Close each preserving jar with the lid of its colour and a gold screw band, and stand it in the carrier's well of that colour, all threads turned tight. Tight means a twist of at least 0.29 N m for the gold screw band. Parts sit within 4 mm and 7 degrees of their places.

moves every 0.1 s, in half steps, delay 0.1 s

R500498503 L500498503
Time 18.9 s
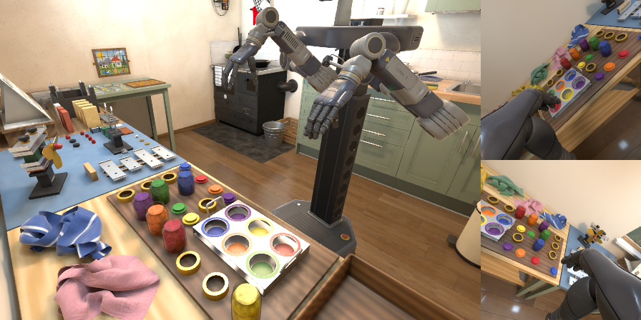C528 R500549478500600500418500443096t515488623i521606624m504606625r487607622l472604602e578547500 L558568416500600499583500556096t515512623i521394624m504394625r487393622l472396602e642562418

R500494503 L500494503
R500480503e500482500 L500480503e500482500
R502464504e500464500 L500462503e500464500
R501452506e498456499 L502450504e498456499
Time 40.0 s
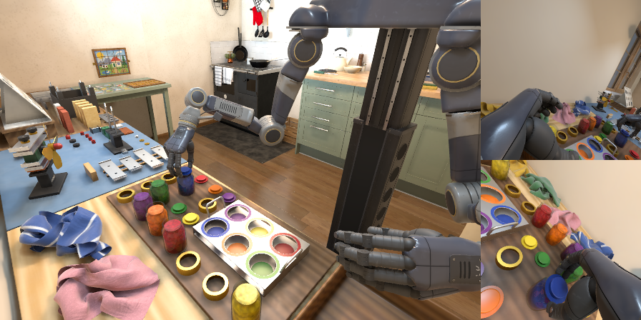C528 R452607425499600498457498410048t515514624i524577625m506577625r490542556l478541551e527590470 L546574318442539571581531550076t515499624i521408626m504408625r488407622l473406607e629589359

R489474514500490500500t500496500i500505500m500505500r500500501l500499501
R476472527500478500500t500497500r500498503l501498503
R459484544500464500500t500498500r500499506l501498505
R446504557500454500500t500498500i500503500m500504500
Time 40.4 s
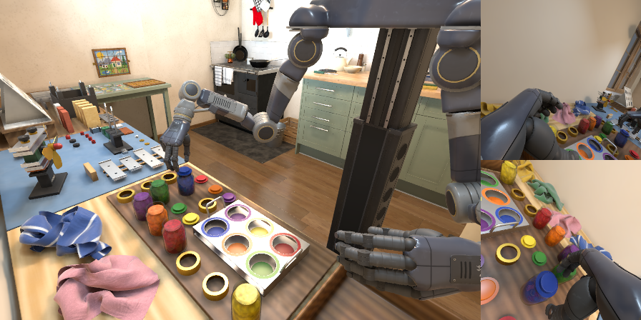C528 R446602431499600498472498404056t515511625i524582625m506582625r490540559l479540554e517586473 L546574318441539571581531550076t515499624i521408626m504408625r488407622l473406607e629589359

R439530561500450500500t500494500i500506500m500507500r500500503
R441552560500450500500m500506500r500500502l500500502
R455562546500460500500r500500502
R472562531500472500500r500500502l500500502
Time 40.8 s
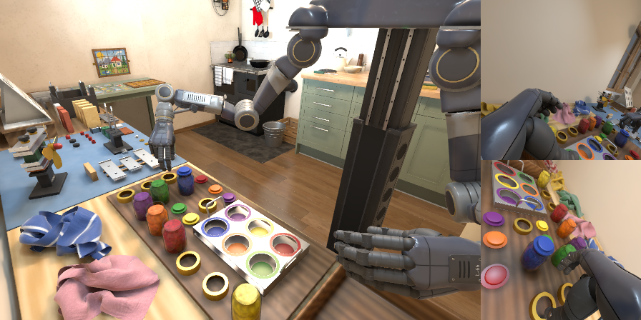C528 R434612443501600498507498400067t515506625i524588625m506588625r490540563l478539557e502575478 L545574318442539571581531550076t515499624i521408626m504408625r488407622l473406607e629589359

R489548517502486501500r500500502
R498528506502496501500r500500502l500500502
R502512501
R502502501l501500501
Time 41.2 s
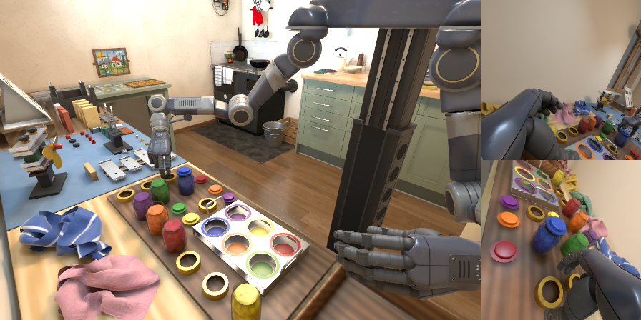C528 R432619445501600498514498401068t515505624i524588625m506588625r490540565l478539559e499572478 L546574318442539571581531550076t515499624i521408626m504408625r488407622l473406607e629589359

hold
hold
R502510501
R502522501500500503500
R502526501
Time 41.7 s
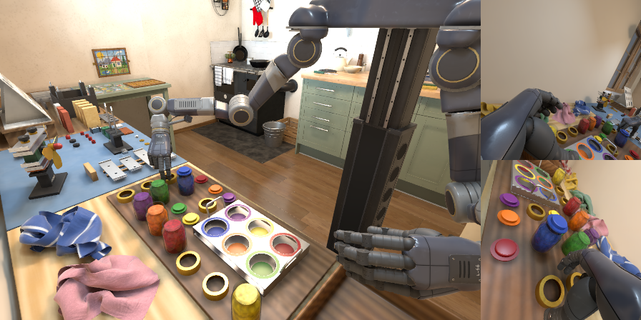C528 R432621445500600498514498401068t515505624i524588625m506588625r490540566l479539559e499573477 L546574318442539571581531550076t515499624i521408626m504408625r488407622l473406607e629589359

R502522501
R502516501
R502510501t500504500i500496500m500496500
R502504501t500512500i500488500m500488500
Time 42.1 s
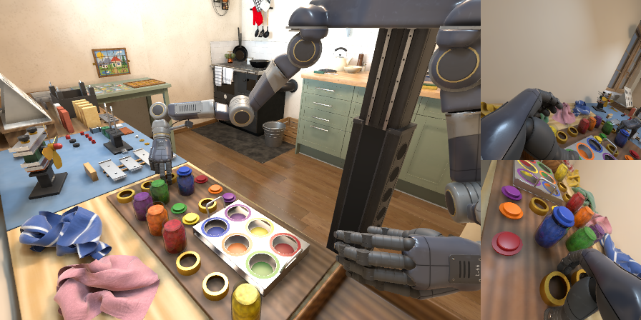C528 R432626445500600498514498401068t515505624i524588625m506588625r490540566l479539559e500573477 L546574318442539571581531550076t515499624i521408626m504408625r488407622l473406607e629589359

R503502500i500488500m500488500
Rt500511500i500488500m500488500
Rt501500500i500499500m500500499
Rt501513498i499495499m500495498r500500499l500500499
Rt502528495i498489498m500490497r500500497l500500497
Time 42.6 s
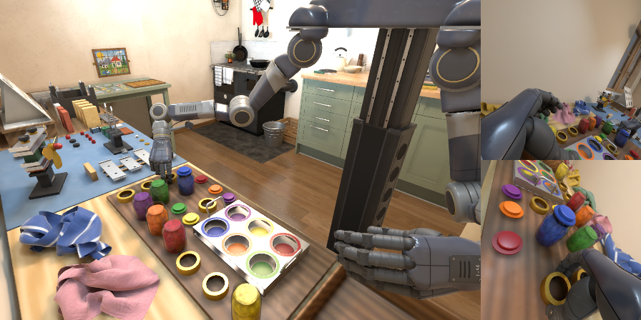C528 R432626445499600498514498401053t515510625i524579626m506578625r490540566l479539559e500573477 L546574318442539571581531550076t515499624i521408626m504408625r488407622l473406607e629589359

Rt503536492i498483497m500485496
Rm500484496r500500497
Rt503535491i498480496m500482495r500500497l501501498
R502496501l501501498
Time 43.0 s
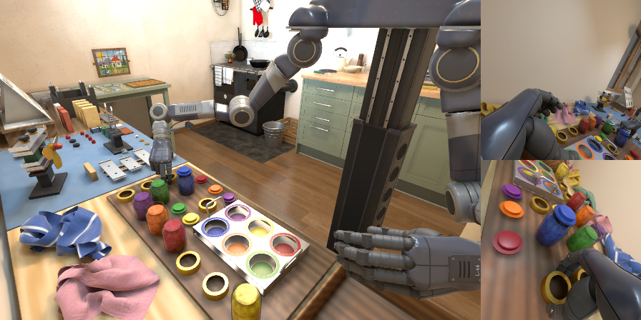C528 R432627445500600498514499401050t515514624i524579625m506578625r490540562l479539556e500573477 L546574318442539571581531550076t515499624i521408626m504408625r488407622l473406607e629589359

R502488501r500500497l501501498
R502476501m499482495r500500497l500500498
R503456500
R504436498500498500500r500501497l500500498
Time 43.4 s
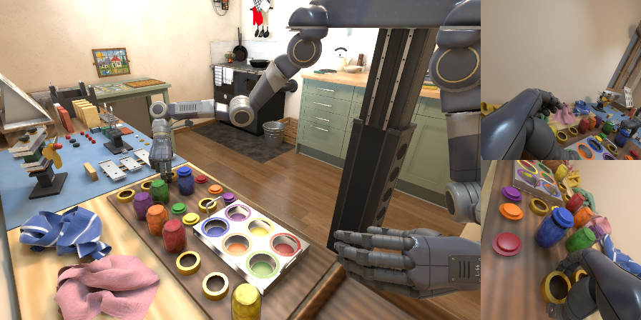C528 R432624445499600498514499401050t515514624i524579625m506578625r490540560l479540554e500573477 L546574318442539571581531550076t515499624i521408626m504408625r488407622l473406607e629589359

R515422489500488500500e491490508
R530416473500476500500
R551420454504460501500r500501499l500501499
R568428436510448503500
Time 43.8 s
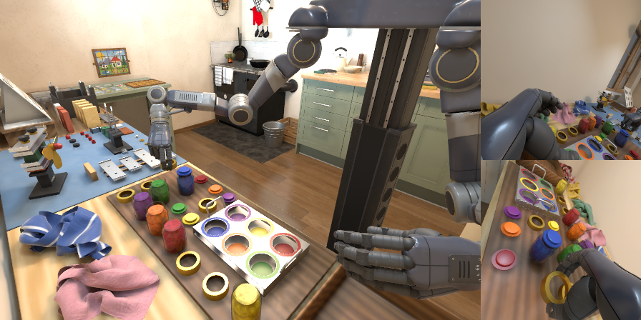C528 R436606441499600499527499404050t515514624i524579625m506578625r490541557l479540552e498572477 L546574318442539571581531550076t515499624i521408626m504408625r488407622l473406607e629589359

R573450430516444505500e486490483
R570472433516446508500r499501499l500501499e485484496
R552492452514460509500e488484505
R532504474508476506500e491488508
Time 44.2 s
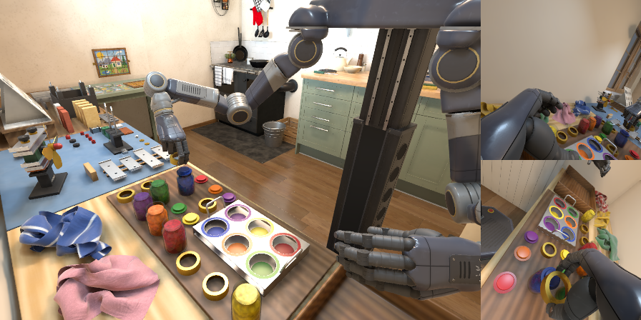C528 R449597428493599508559511420050t515514624i524579625m506578625r490542556l478541551e496570476 L546574318442539571581531550076t515499624i521408626m504408625r488407622l473406607e629589359

R515504489503488503500e495494503
hold
hold
R502500501
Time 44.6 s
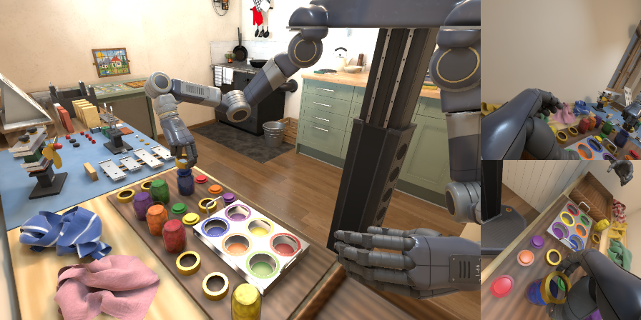C528 R453597424489599511568516428050t515514624i524579625m506578625r490542556l478542551e495569477 L546574318442539571581531550076t515499624i521408626m504408625r488407622l473406607e629589359

R502502501
R502510501
R500520500500500497500e499498507
R500524500e498496512
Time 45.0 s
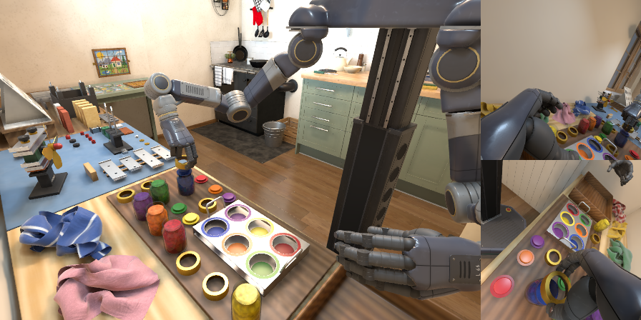C528 R453599424489599511568515428050t515514624i524579625m506578625r490542556l478542551e495569477 L546574318442539571581531550076t515499624i521408626m504408625r488407622l473406607e629589359

R500522503e501498508
R502520501e505502504
R502516501
R499510504
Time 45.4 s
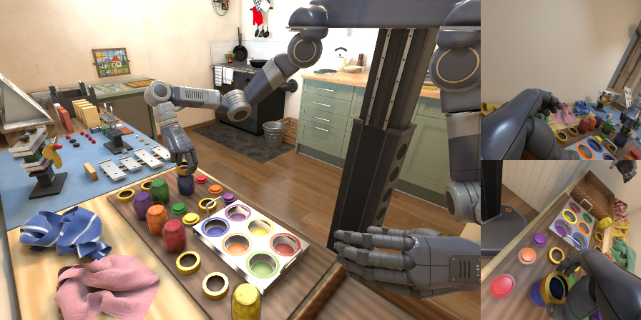C528 R453604424490599511568515428050t515514624i524579625m506578625r490542556l478542551e496569478 L546574318442539571581531550076t515499624i521408626m504408625r488407622l473406607e629589359

R495504509
R495502509494500495500
R496502507486500489500
R498504506483500486500
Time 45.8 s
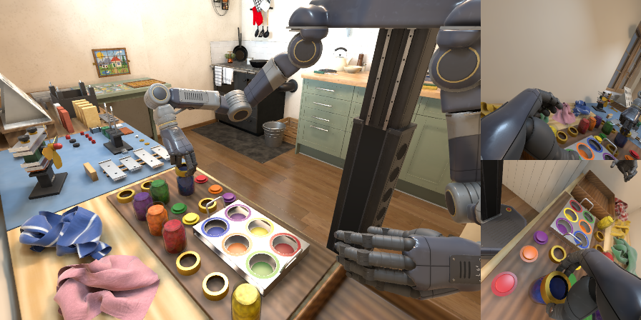C528 R452605425492599509568512428050t515514624i524579625m506578625r490542556l478542551e496569479 L546574318442539571581531550076t515499624i521408626m504408625r488407622l473406607e629589359

R497504503486500486500
R500506500492500491500
R503506500
hold
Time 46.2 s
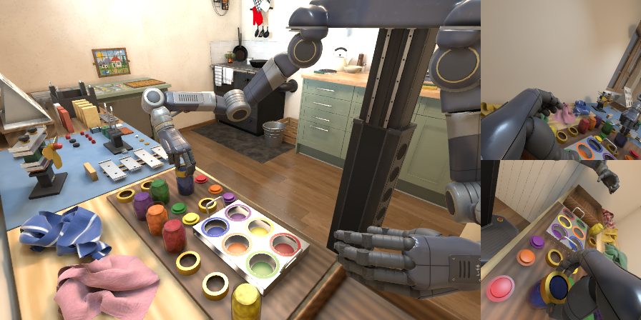C528 R452607426502600499569498427050t515514624i524579625m506578625r490542556l478542551e495568478 L546574318442539571581531550076t515499624i521408626m504408625r488407622l473406607e629589359

hold
R503502500500504500500
R503504500499508502500t502535491m501483496r500501500
R503506500499528502500
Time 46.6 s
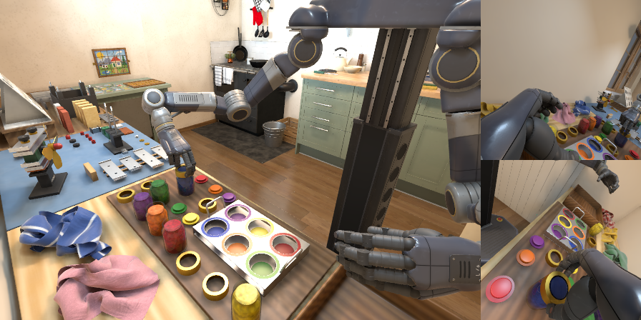C528 R452607425501600499568498427050t515513624i524578625m506577625r490542556l478542551e496569478 L546574318442539571581531550076t515499624i521408626m504408625r488407622l473406607e629589359

R503506500500562500500
R503506500498586499500
R502506501498596499500
R502506501501596498500
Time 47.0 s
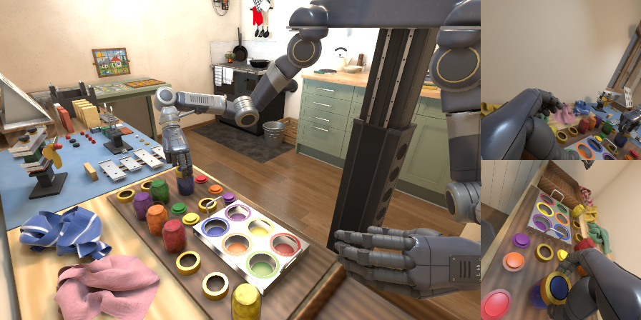C528 R452607425500600498525498403050t512513624i524578625m507578625r490543556l478542551e510580481 L546574318442539571581531550076t515499624i521408626m504408625r488407622l473406607e629589359

R502506501501596498500t506536491
R502506501500596500500
R502506501500596500500
R502506501500594500500t508536491
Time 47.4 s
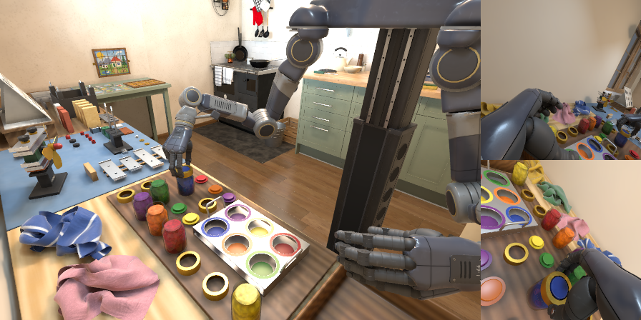C528 R452607425499600499454498411050t512513624i524578625m507578625r490543556l478542551e527589476 L546574318442539571581531550076t515499624i521408626m504408625r488407622l473406607e629589359

R502506501500594500500
R503506503500596500500
R504506501500596500500
R504506501500594500500
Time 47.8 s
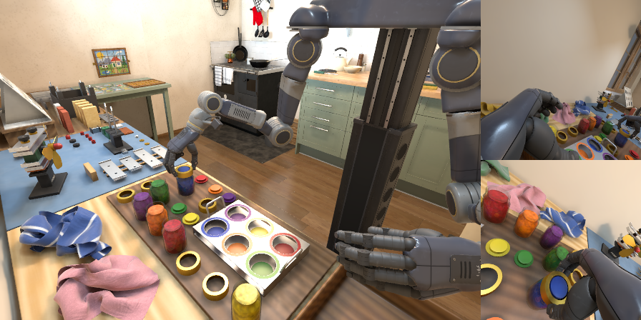C528 R451607426498600500407498463050t514513624i524578625m507578625r490543556l478542551e536592470 L546574318442539571581531550076t515499624i521408626m504408625r488407622l473406607e629589359

R504508501498594499500
R503506500500574500500
R503506500500538500500
hold
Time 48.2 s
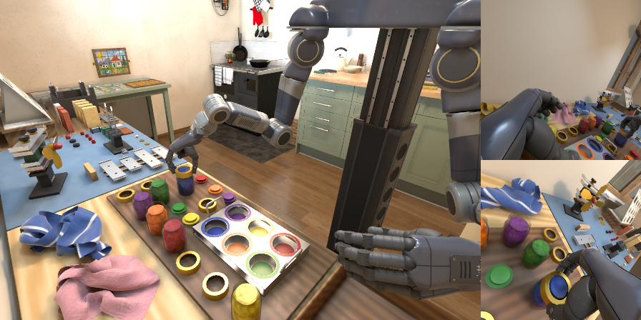C528 R451607426498600500402498521050t514513624i524578625m507578625r490543556l478542551e531592467 L546574318442539571581531550076t515499624i521408626m504408625r488407622l473406607e629589359

hold
R504498498500498500500
R505488497500496500500
R513474487500482500500
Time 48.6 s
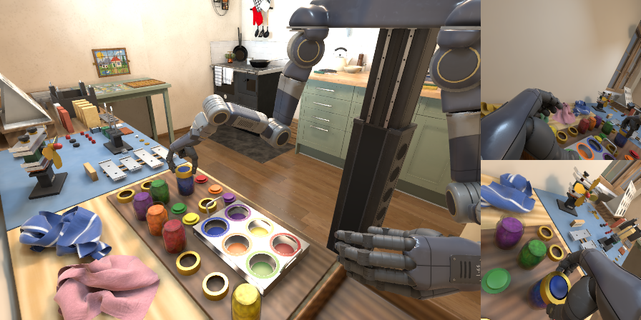C528 R452607426498600500402498522050t515513624i524578625m507578625r490543556l478542551e531592467 L546574318441539571581531550076t515499624i521408626m504408625r488407622l473406607e629589359

R521458478499466502500
R534452465499444502500
R544448453500426500500
R547448446500418500500e481494510
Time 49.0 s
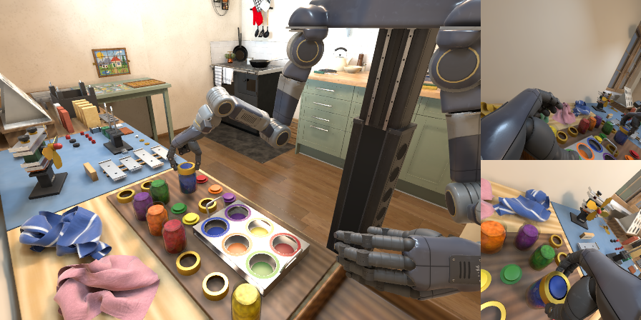C528 R457599419498600500401498488050t517513624i524578625m507577625r490543556l478542551e531592468 L546574318442539571581531550076t515499624i521408626m504408625r488407622l473406607e629589359

R548450444500414500500e467490512
R550450442500412500500e456486510
R550450442500412500500e440478507
R551450444498412499500e431472503
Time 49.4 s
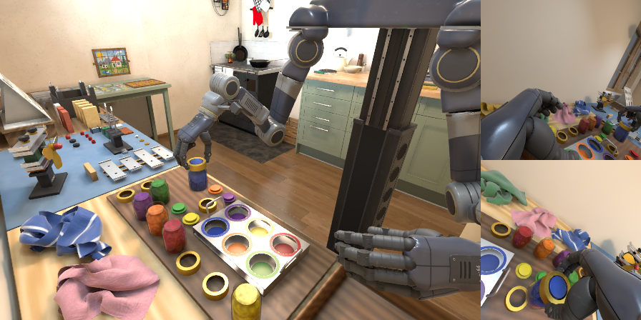C528 R468588406498600499429498430050t517513624i524578625m507577625r490543556l478542551e522588470 L546574318442539571581531550076t515499624i521408626m504408625r488407622l473406607e629589359

R551450444498412499500e424464495
R550450442497412500500e422458488
R550450445497412500500
R552456449493412502500
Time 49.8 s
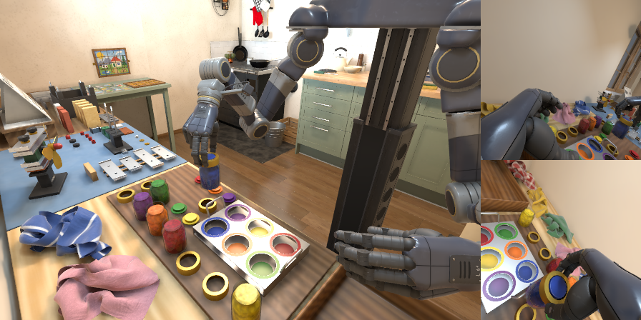C528 R479578393499600498488498401050t517513624i524578625m507577625r490543556l478542551e506579467 L546574318442539571581531550076t515499624i521408626m504408625r488407622l473406607e629589359

R552464452487412503500
R553478458484414507500t502537490m499484495
R554488462481414510500
R555496465480414515500
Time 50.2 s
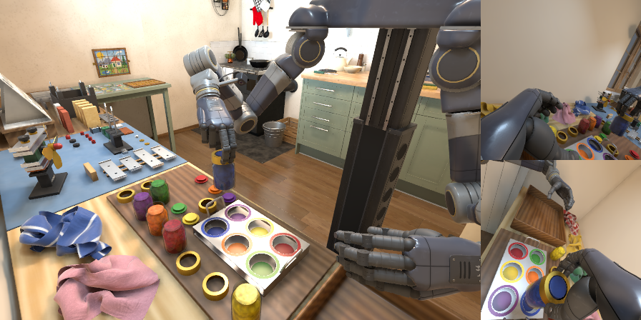C528 R490572382498599488553490416050t517513624i524578625m507577625r490543556l478542551e498573460 L546574318442539571581531550076t515499624i521408626m504408625r488407622l473406607e629589359

R555500465479414519500 L499500504
R555504465480414525500t501536491 L491502514
R553504463482416529500e472460462 L480506528
R552502462483418530500e462446461 L461516554
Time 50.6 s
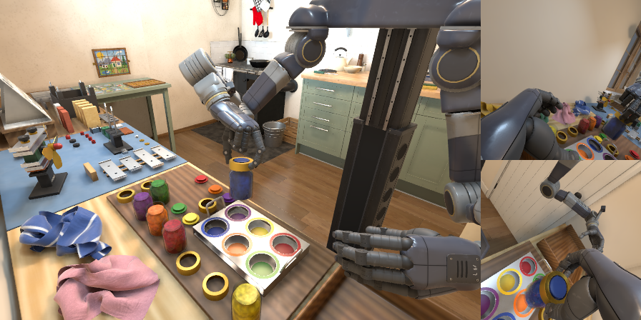C528 R502573373496596471595495468050t516513624i524578625m506577626r490543556l478542551e494567451 L544575320442539571581531550076t515499624i521408626m504408625r488407622l473406607e628590361

R549504465486418533500e460434457 L442524577
R541504472489418535500e465426451 L427526593
R531500478494420536500e469416449 L420528600
R520498488499420536500e470400452 L419532602
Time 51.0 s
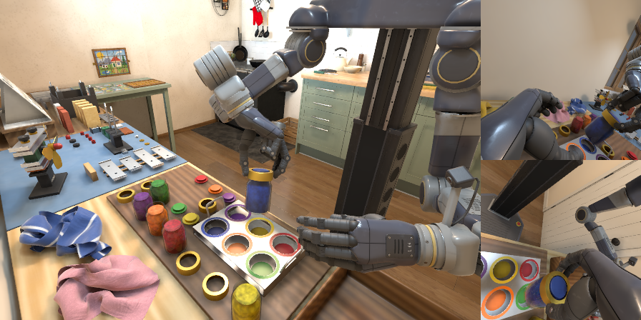C528 R512574365494591460593519530050t515513624i524578625m506577626r490543556l478542551e486551441 L530581337442539571581531550076t515499624i521408626m504408625r488407622l473406607e617594379

R509498495504422537500e473386457 L420530600t500495500i500503500m500504500r500504500l500509502
R503498500505428535500e486390457 L427528595t500487500i500511500m500512500r500512500l500517502
R502496501504436529500e497410466 L437524583t500487500i500511500m500512500r500512500l500516501
R500496503504454521500e503438474 L455518561t500488500i500511500m500512500r500512500l500512500
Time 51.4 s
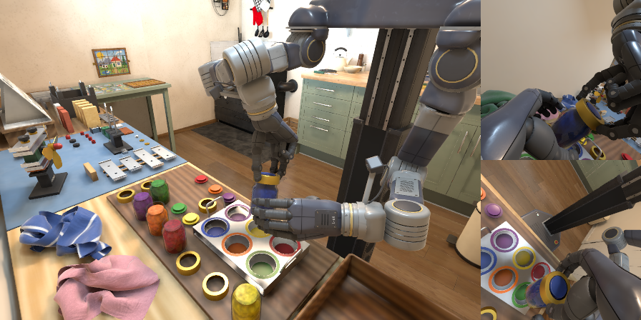C528 R514574364493591459554538575050t515513624i524578625m506577625r490543556l478542551e482528432 L513588358441539571581531550062t515491624i521414626m504415625r488414622l473419609e607592397

R502496501501472514500 L474512538t500490500i500511500m500498500r500499500l500507500
L489504517t500491500i500512500l500497500
R503498503500496503500 Lt500491500
L503500503t500491500i500497500m500497500
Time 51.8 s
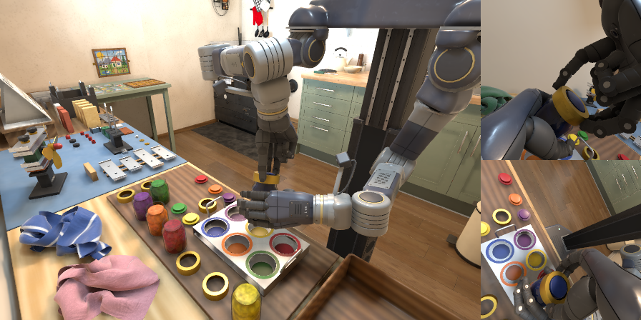C528 R514574364493591459536541584050t515513624i524578625m506577625r490543556l478542551e483524429 L507590364441539571581531550042t515479624i521427626m504416625r488416622l472424609e606591400

Lt500499500i500501500m500501500l501500500
R502496501 Lt501492498i500509498m500505499r500502500l500501500
Lt502481494i499520496m500508499r500503500l500502500
Lt503471489i499521494m500510498r500505500l500502500
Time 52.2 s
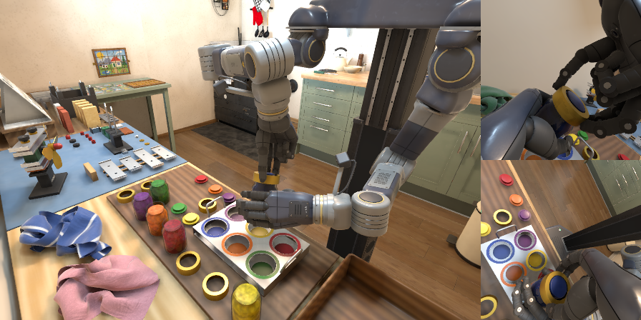C528 R514574364493591459536541584050t515513624i524578625m506577625r490543556l478542551e483524429 L507590365442539571581531550036t516474624i521429625m504418625r488416622l473422609e606591400

Lr500505500l500502500
Lt502476492i500516496m500505499r500505500l500502500
Lt502480494i500514497r500505499l500502500
Lr500505499l500502500
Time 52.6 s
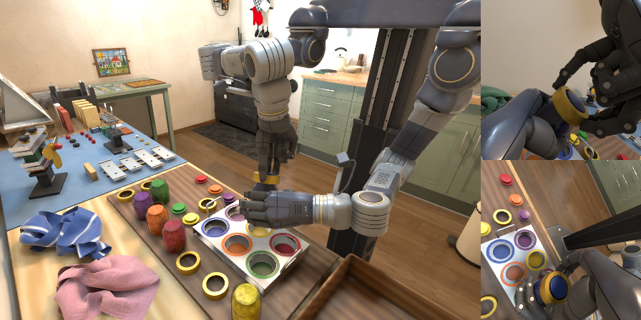C528 R514574364493591459536541584050t515513624i524578625m506577626r490543556l478542551e483524429 L507590365442539571581531550022t516467621i521434623m504427623r488422622l472424609e606591400

hold
Lr500503500l500502500
hold
R502496501500504497500 Lr500503500l500502500
R502496501498520490500e494506513
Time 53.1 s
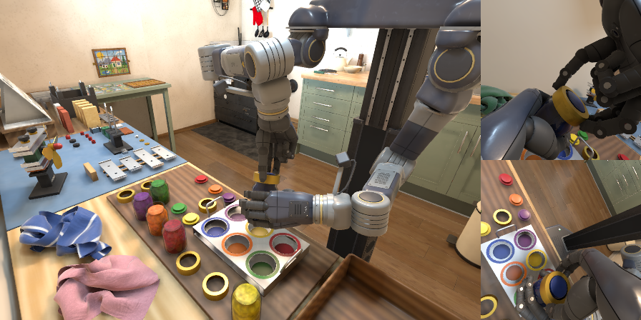C528 R514574364493591459536541584050t515513624i524578625m506577626r490543556l478542551e483524429 L507590365442539571581531550022t516468621i521434623m504427623r488427621l472427609e606591400

R502498501495540481500 Lr500503500l500502500
R502498501493564471500e484534544
R500498503492582462500
R500498503490588458500e486554571 Lt502479493r500503500
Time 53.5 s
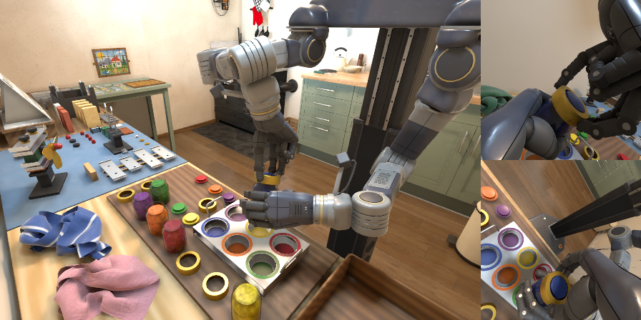C528 R514574363493591458571534562050t513513624i524578625m507578626r490543556l478542551e480532439 L507590365442539571581531550023t516468621i521434623m504427623r488430621l472429609e606591400

R502498504491588457500
R503496503491588457500e499562587
R503498503491588457500
R503498503491588457500e517564586
